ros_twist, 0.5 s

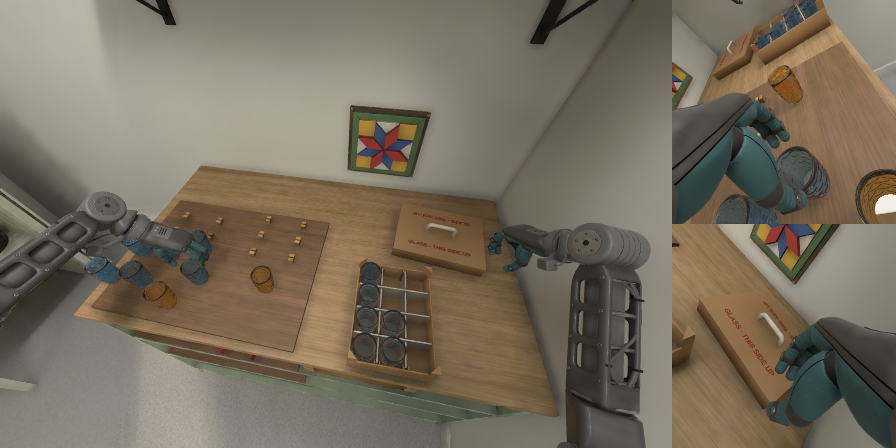R 665 -299 1035, 0 0 -100, 92 40 0, 34, tips 15 22 124, 23 71 125, 6 71 125, -10 41 67. L 495 505 971, 0 0 -100, -31 95 0, 61, tips 15 -9 124, 24 -85 125, 6 -84 125, -10 -40 66. Base. Camera 235 19 1573, 62 16 -76, 24 -97 0

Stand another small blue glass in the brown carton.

right_twist: {linear: {x: 0.000, y: 0.000, z: 0.000}, angular: {x: 0.00, y: 0.00, z: 0.00}}
right_gripper: {position: 0.034}
right_thumb: {thumb_x: 0.000, thumb_y: 0.000, thumb_z: 0.000}
right_index: {index_x: 0.000, index_y: 0.000, index_z: 0.000}
right_middle: {middle_x: 0.000, middle_y: 0.000, middle_z: 0.000}
right_ring: {ring_x: 0.000, ring_y: 0.000, ring_z: 0.000}
left_twist: {linear: {x: 0.000, y: 0.001, z: -0.035}, angular: {x: 0.00, y: 0.00, z: 0.00}}
left_gripper: {position: 0.045}
left_thumb: {thumb_x: 0.000, thumb_y: -0.010, thumb_z: 0.000}
left_index: {index_x: 0.000, index_y: 0.020, index_z: 0.000}
left_middle: {middle_x: 0.000, middle_y: 0.014, middle_z: 0.000}
left_ring: {ring_x: 0.000, ring_y: 0.000, ring_z: 0.000}
cmd_vel: {linear: {x: 0.000, y: 0.000}, angular: {z: 0.000}}
